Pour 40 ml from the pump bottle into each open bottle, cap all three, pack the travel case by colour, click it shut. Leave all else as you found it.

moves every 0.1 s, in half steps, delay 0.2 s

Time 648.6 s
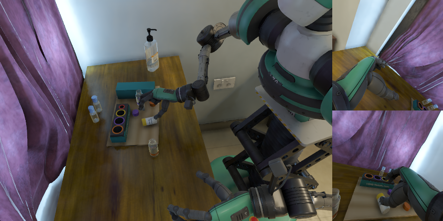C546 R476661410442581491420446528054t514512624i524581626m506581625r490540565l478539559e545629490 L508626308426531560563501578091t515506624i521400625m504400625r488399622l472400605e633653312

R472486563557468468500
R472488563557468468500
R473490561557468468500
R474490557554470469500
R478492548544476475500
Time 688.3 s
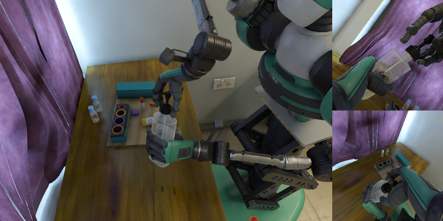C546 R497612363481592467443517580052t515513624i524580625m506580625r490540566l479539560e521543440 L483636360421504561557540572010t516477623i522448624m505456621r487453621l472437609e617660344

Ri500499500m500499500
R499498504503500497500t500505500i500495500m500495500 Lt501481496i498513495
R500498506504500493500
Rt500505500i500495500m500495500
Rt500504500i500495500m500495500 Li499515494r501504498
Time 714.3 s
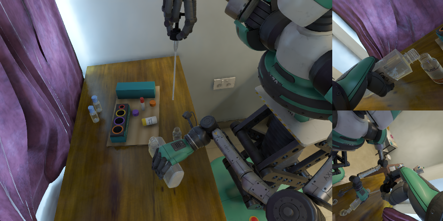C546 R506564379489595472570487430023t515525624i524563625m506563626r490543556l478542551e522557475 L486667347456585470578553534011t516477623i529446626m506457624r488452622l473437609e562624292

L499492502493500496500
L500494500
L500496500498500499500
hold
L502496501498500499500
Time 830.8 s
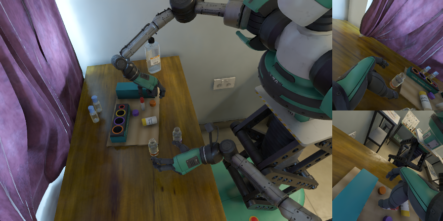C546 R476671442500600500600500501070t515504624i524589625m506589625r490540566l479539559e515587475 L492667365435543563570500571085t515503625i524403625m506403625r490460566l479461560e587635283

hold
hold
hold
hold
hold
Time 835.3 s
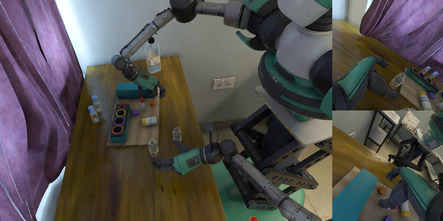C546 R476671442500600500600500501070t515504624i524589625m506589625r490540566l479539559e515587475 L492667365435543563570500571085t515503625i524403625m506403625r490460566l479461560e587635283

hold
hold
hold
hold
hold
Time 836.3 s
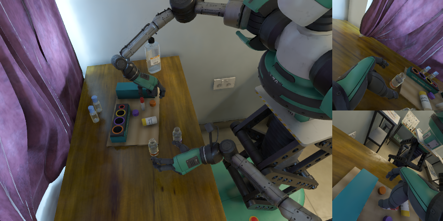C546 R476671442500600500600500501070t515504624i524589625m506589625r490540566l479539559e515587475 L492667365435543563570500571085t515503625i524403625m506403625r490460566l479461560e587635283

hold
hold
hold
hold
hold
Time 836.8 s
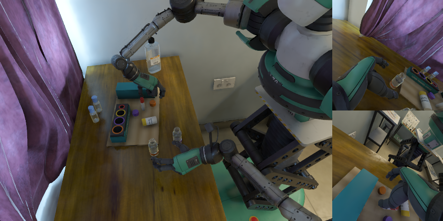C546 R476671442500600500600500501070t515504624i524589625m506589625r490540566l479539559e515587475 L492667365435543563570500571085t515503625i524403625m506403625r490460566l479461560e587635283

hold
hold
hold
hold
hold
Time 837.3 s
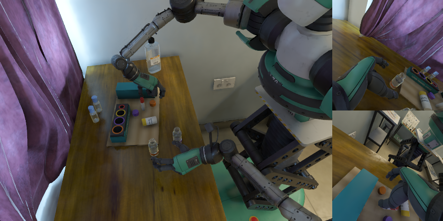C546 R476671442500600500600500501070t515504624i524589625m506589625r490540566l479539559e515587475 L492667365435543563570500571085t515503625i524403625m506403625r490460566l479461560e587635283

hold
hold
hold
hold
hold
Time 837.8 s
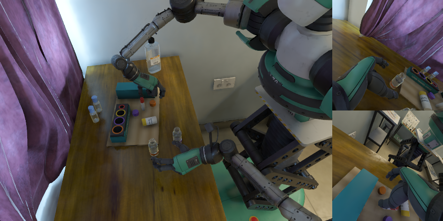C546 R476671442500600500600500501070t515504624i524589625m506589625r490540566l479539559e515587475 L492667365435543563570500571085t515503625i524403625m506403625r490460566l479461560e587635283

hold
hold
hold
hold
hold
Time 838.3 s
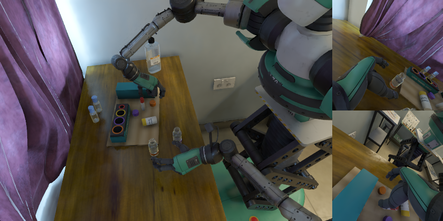C546 R476671442500600500600500501070t515504624i524589625m506589625r490540566l479539559e515587475 L492667365435543563570500571085t515503625i524403625m506403625r490460566l479461560e587635283

hold
hold
hold
hold
hold
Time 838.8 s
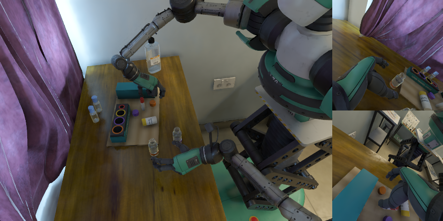C546 R476671442500600500600500501070t515504624i524589625m506589625r490540566l479539559e515587475 L492667365435543563570500571085t515503625i524403625m506403625r490460566l479461560e587635283

hold
hold
hold
hold
hold
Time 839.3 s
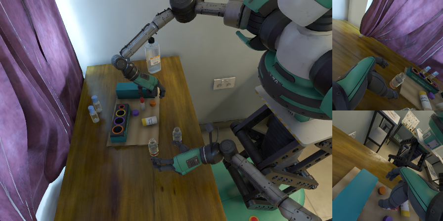C546 R476671442500600500600500501070t515504624i524589625m506589625r490540566l479539559e515587475 L492667365435543563570500571085t515503625i524403625m506403625r490460566l479461560e587635283

hold
hold
hold
R500518494t500505500i500495500m500495500e496502491 L487510515t500497500i500505500m500505500
R499538489 L474522528
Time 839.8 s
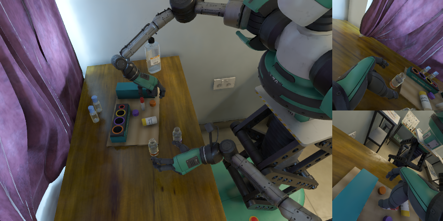C546 R476671442500600500600500501070t515504624i524589625m506589625r490540566l479539559e515587475 L492667365435543563570500571085t515503625i524403625m506403625r490460566l479461560e587635283

R498544493t500505500i500495500m500495500 L464528533i500505500m500505500
R499536498t500504500i500495500m500495500e498528493 L464528533t500497500i500505500m500505500
R500520500t500504500i500495500m500495500 L471524531i500505500m500505500
Rt500504500i500495500m500495500 L477520525t500497500i500505500m500505500
R500498500t500504500i500495500m500495500 L488510513i500505500m500505500
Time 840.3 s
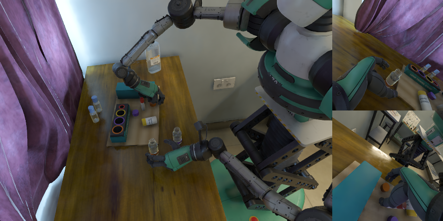C546 R476680440500600500600500501057t515510624i524582625m506582625r490540566l479539559e513592472 L484674373435542563570500571073t515499625i523411625m506410625r490460566l479461560e581640291

Rt500504500i500495500m500495500 L497502503t500498499i500505500m500505500
Rt500504500i500495500m501495500 Lt500498499i500505500m500505500
Rt500504500i500495500m501495500 Lt500497500i500505500m500505500
Rt500504500i500495500m500495500 Lt500494500i500505500m500505500
Rt500504500i500495500m500495500 Lt500494500i500505500m500505500
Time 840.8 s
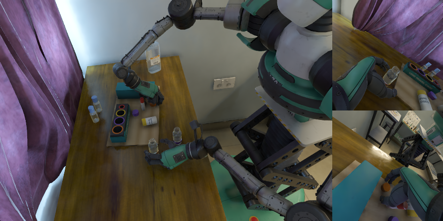C546 R476680440500600500600500501042t515516624i524573625m507573625r490540566l479539559e513593472 L482676375435542563570500571061t515495624i523419625m506419625r490460566l479461560e578641295

Rt500505500i500495500m500495500 Li500505500m500505500
Rt500505500i500495500m500495500 Lt500495500i500505500m500505500
Rt500505500i500495500m500495500 Lt500495500i500505500m500505500
Rt500505500i500495500m500495500 Lt500495500i500505500m500505500
Rt500505500i500495500m500495500 Lt500495500i500505500m500505500
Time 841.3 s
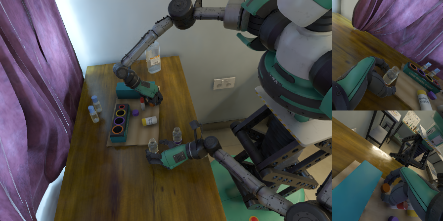C546 R476680440500600500600500501029t515522624i524566625m506566625r490540566l479539559e513593472 L482676375435543563570500571047t515488624i523426625m506426625r490460566l479461560e578641295

Rt500501500i500495500m500495500 Lt500495500i500505500m500505500
Rt500507498i500497499m500497498 Lt500495500i500505500m500505500
Rt501519494i499493497m499493496r500500498l500500498 Lt500495500i500505500m500505500
Rt503530489i498489495m499489494r500500497 Lt500495500i500506500m500505500
Rt503530489i498487495m499487494l501500497 Lt499500500i500501500m500503500
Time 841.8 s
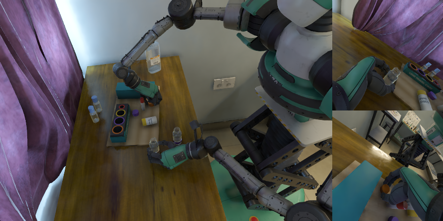C546 R476680440500600500600500501023t515524624i524562626m507562625r490540566l479539559e513593472 L482676375435543563570500571032t515481624i523434626m506433625r490460566l479461560e578641295

Rt503528490i497486495m500486494r500500497 Lt500489498i499505498m500505498r500500499l500500499
Ri497485495r500500497l501501498 Lt502477494i499510496m499509495r500500497l500500497
Rl500500498 Lt503468490i498514495m499513494l501500497
R500496500t502528490r500500497l500500498 Lr500500497
R500474500 Li498515495m500514494r500500497l501499498
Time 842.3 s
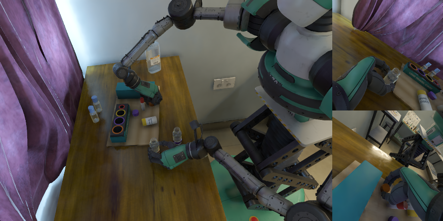C546 R476680440500600500600500501020t516527624i523562625m507562625r490540561l479540555e513593472 L482676375435543563570500571027t515479624i524436625m506436625r490460564l479461558e578641295

R500448500r500501497l500501498 Ll501500498
R502424499500494500500 Lr500500497l500500498
R503410497500488500500 Lr500500497l500500498
R501416473500478500500r500501499l500501498e499462496
R502434447501468498500e486468469 Lr500499498l500499498
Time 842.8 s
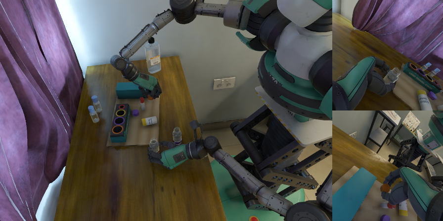C546 R476664440499600500600501506020t516527624i523562625m507562625r490541557l479540553e515586477 L482676375435543563570500571026t515478624i524436625m507436625r490460560l479461554e578641295

R504464418501466498500e474476443 L500500500
R505490402502468501500r499501499e472484428
R504498395500470500500e471496417 Lr499499499l500499499
R504500395500470500500e476504414
R506500396500470500500e481508412
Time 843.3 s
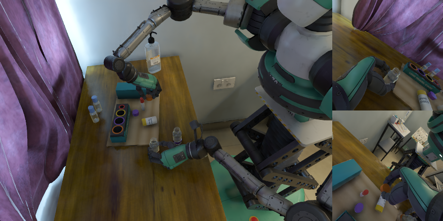C546 R477656418500600500594500535020t516527624i523562625m507562625r490542556l478541551e509581461 L481676375435543563570500571026t515478624i524436625m507436625r490459557l479459552e578641295

R506498396500470500500e488506407 Lr500499499l500499499
R506498396500470500500e495508405
R506500398500470500500e503508401
R505500402499470502500e506518402 Lm499513495r500498499
R505500408499472502500
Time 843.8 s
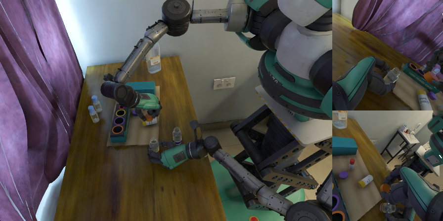C546 R479656390501600500580499560020t516527624i523562625m507562625r490542556l478541551e507583435 L482676375435543563570500571026t515478624i524436625m507436625r490458556l478458551e578641295

R505514437500482500500
R502524469499490502500
R500518492498496501500
R500506500
hold
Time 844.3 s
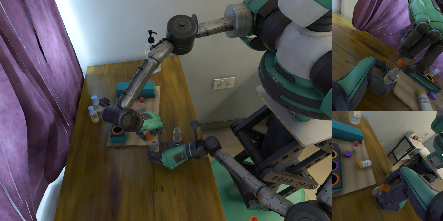C546 R480659376500600500570500572020t516527624i523562625m507562625r490542556l478541551e509588420 L482676375435542563570500571026t515478624i524436625m507436625r490457555l478458551e578641295

hold
hold
hold
hold
hold
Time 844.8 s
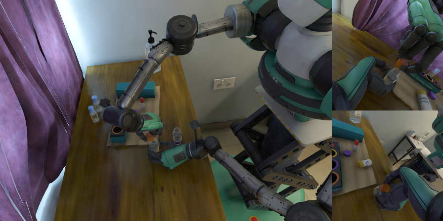C546 R480659376500600500570500571020t516527624i523562625m507562625r490542556l478541551e509588420 L482676375435543563570500571026t515478624i524436625m507436625r490457555l478458551e578641295

hold
hold
hold
Rt501528490r500501500
hold
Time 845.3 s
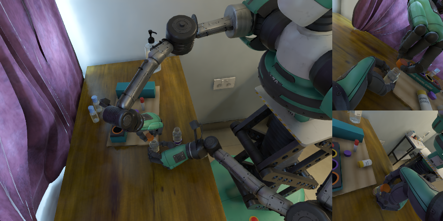C546 R480659376500600500570500571020t516527624i523562625m507562625r490542556l478541551e509588420 L482676375435543563570500571026t515478624i524436625m507436625r490457555l478458551e578641295

hold
hold
hold
hold
hold
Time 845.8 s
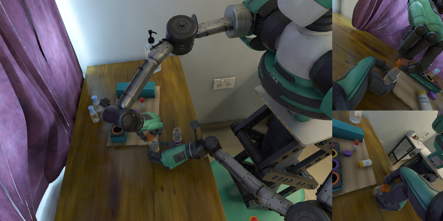C546 R480659376500600500570500571020t515527624i523562625m507562625r490543556l478541551e509588420 L482676375435543563570500571026t515478624i524436625m507436625r490457555l478458551e578641295

hold
hold
Lt504470490m499514494
hold
hold
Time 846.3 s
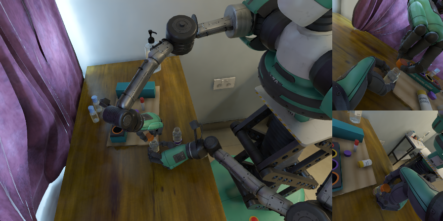C546 R480659376500600500570500571020t515527624i523562625m507562625r490543556l478541551e509588420 L482676375435543563570500571026t516478624i524436625m507436625r490457555l478458551e578641295

hold
hold
hold
hold
hold
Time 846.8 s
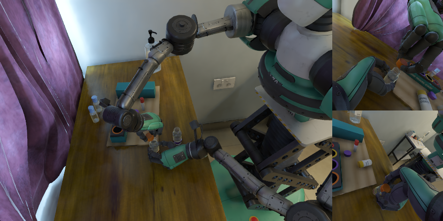C546 R480659376500600500570500571020t515527624i523562625m507562625r490543556l478541551e509588420 L482676375435543563570500571026t516478624i524436625m507436625r490457555l478458551e578641295

hold
hold
hold
hold
hold
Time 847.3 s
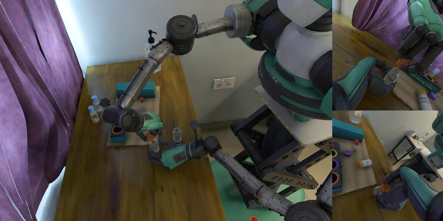C546 R480659376500600500570500571020t515527624i523562625m507562625r490543556l478541551e509588420 L482676375435543563570500571026t516478624i524436625m507436625r490457555l478458551e578641295

hold
hold
hold
hold
hold
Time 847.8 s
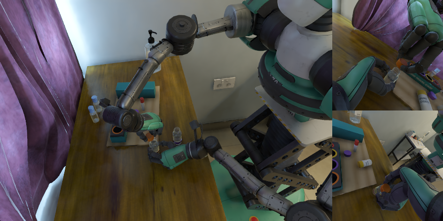C546 R480659376500600500570500571020t515527624i523562625m507562625r490543556l478541551e509588420 L482676375435543563570500571026t516478624i524436625m507436625r490457555l478458551e578641295

hold
hold
hold
Lt502470491i497516495
hold
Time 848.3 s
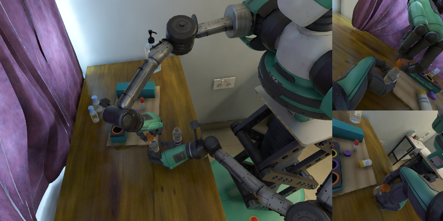C546 R480659376500600500570500571020t515527624i523562625m507562625r490543556l478541551e509588420 L482676375435543563570500571026t516478624i524436625m507436625r490457555l478458551e578641295

hold
Rt503528491
hold
hold
hold
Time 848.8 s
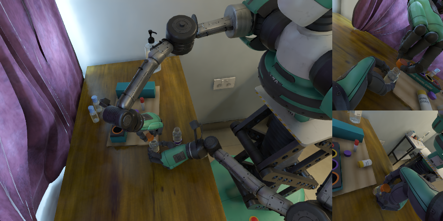C546 R480659376500600500570500571020t515527624i523562625m507562625r490543556l478541551e509588420 L482676375435543563570500571026t516478624i523436626m507436625r490457555l478458551e578641295

hold
hold
hold
hold
hold
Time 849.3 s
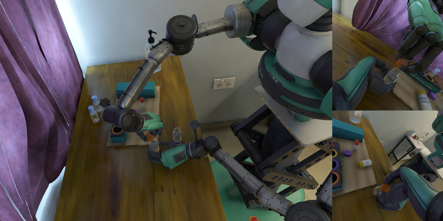C546 R480659376500600500570500571020t515527624i523562625m507562625r490543556l478541551e509588420 L482676375435543563570500571026t516478624i523436626m507436625r490457555l478458551e578641295

hold
hold
hold
Lt501470490m499513495
hold
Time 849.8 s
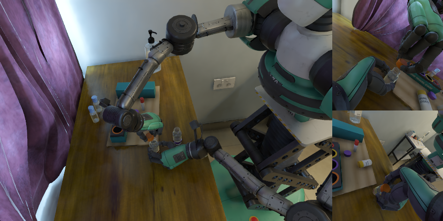C546 R480659376500600500570500571020t515527624i523562625m507562625r490543556l478541551e509588420 L482676375435543563570500571026t516478624i523436626m507436625r490457555l478458551e578641295

hold
hold
hold
hold
hold
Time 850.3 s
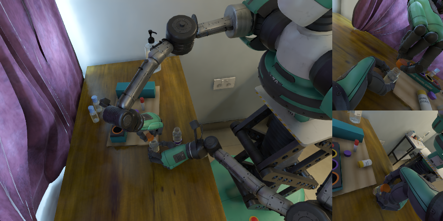C546 R480659376500600500570500571020t515527624i523562625m507562625r490543556l478541551e509588420 L482676375435543563570500571026t515478624i523436626m506436625r490457555l478458551e578641295

hold
hold
hold
hold
R512502501
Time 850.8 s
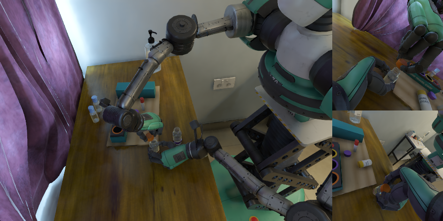C546 R480659376500600500570500571020t515527624i523562625m507562625r490543556l478541551e509588420 L482676375435543563570500571026t516478624i523436626m506436625r490457555l478458551e578641295

R522504502
R516504500
R504506499
R500510500
R500512500
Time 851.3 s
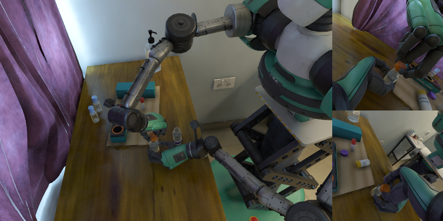C546 R483660376500600500570501571020t515527624i523562625m507562625r490543556l478541551e509588422 L482676375435543563570500571026t515478624i523436626m506436625r490457555l478458551e578641295

R500512500
R500510500
R500506500
hold
hold
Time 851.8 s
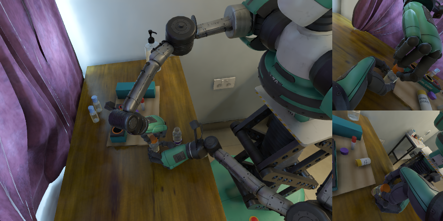C546 R483663376500600500570500571020t515527624i523562625m507562625r490543556l478541551e509590421 L482676375435543563570500571026t515478624i523436626m506436625r490457555l478458551e578641295

hold
hold
hold
hold
R500504500
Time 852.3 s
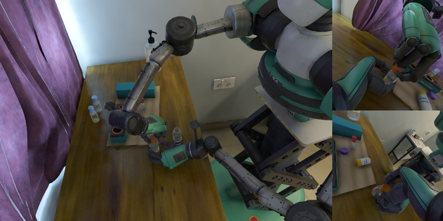C546 R483663376500600500570500571020t515527624i523562625m507562625r490543556l478541551e509590421 L482676375435543563570500571026t515478624i523436626m506436625r490457555l478458551e578641295

R500506500t503525492i499487496m498488495
R500506500t503522493i499489496m498489496
R500504500500504500500t502520493i499490496m499490496
R501502498500524500500t501519494i498490497m500491497
R501500498500550500500t501518495i498491497m501492497e497504510
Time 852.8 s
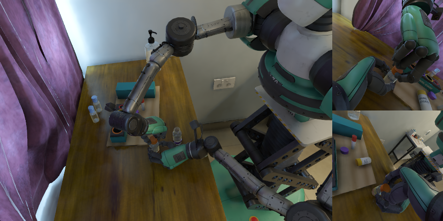C546 R483665376500600500570500571020t516527624i525562625m505562625r490543556l478541551e509591421 L482676375435543563570500571026t515478624i523436626m506436625r490457555l478458551e578641295

R501500498499574502500
R499502498498592501500t501517495
R499502498498598501500i498492497e490506566
R498504499498600499500
R499504498498600499500m499492497e494494588
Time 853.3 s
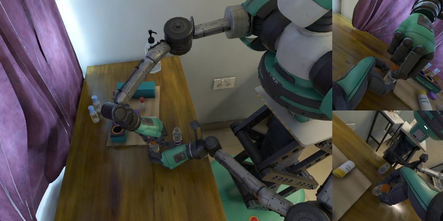C546 R483664375499600500600501508021t515527624i524562625m506562625r490543556l478541551e507593431 L482675375435543563570500571026t515477624i523436626m506436625r490457555l478458551e578641295

R498504499498600501500t501517496
R496504499498600501500
R496506499498600501500e512484593
R496506501499600502500
R498506501499598502500e519466572
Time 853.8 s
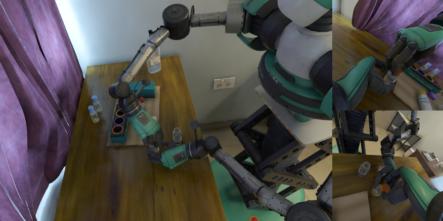C546 R482664375500600500571500430021t515527624i524562625m505562625r490543556l478541551e507592451 L482676375435543563570500571026t515477624i523435626m506436626r490457555l478458551e578641295

R498506501498590501500
R495506503498584501500e513438527
R495506503499568502500
R498504501499546502500
R498504501499530502500
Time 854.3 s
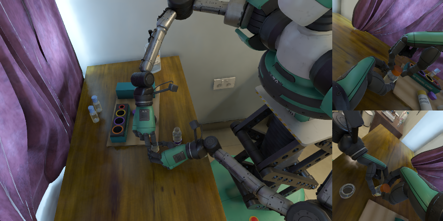C546 R481664375501600500489500401021t515526624i524562625m505561625r490543556l478541551e512576466 L481676375435543563570500571026t516477624i523435626m506436626r490457555l478458551e578641295

R497504503501526502500
R495504503501526502500e503440451
R495504503501524502500e506446456
R497504503501524502500e503474474
R499504504502526501500
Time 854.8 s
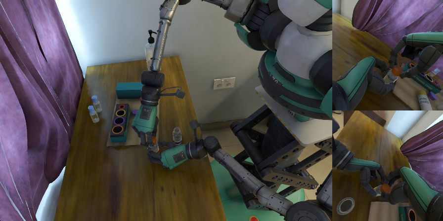C546 R481664375501600499465499406021t515526624i524562625m505561625r490543556l478541551e512564460 L481675375435543563570500571026t516477624i523435626m506436626r490457555l478458551e578641295

R499506502502542501500e491566554
R497506503501564502500e492604566
R492504506501582504500
R494504507501592504500
R497504503501598504500
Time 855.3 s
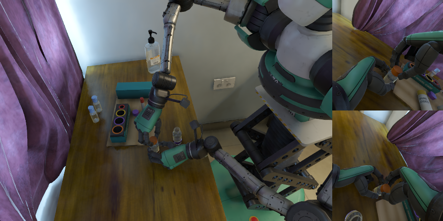C546 R481664376501600499424501435021t515526625i524562625m505561625r490543556l478541551e512576466 L482676375435543563570500571026t515477624i523435626m506436626r490457555l478458551e578641295

R497504503501600504500e478526436
R497502503501602502500
R499502504501602502500i499493498m501494497e484524417
R501502504503600503500
R501502502503600503500e494520415
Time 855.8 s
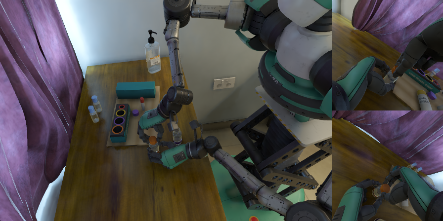C546 R481665376501600498401501514021t514526625i524562625m505561625r490543556l478541551e508583455 L482676375435543563570500571026t515477624i523435626m506436626r490457555l478458551e578641295

R503502503504594501500
R502500501502578501500e502522442
R501500502502556501500
R501500502502528501500
hold
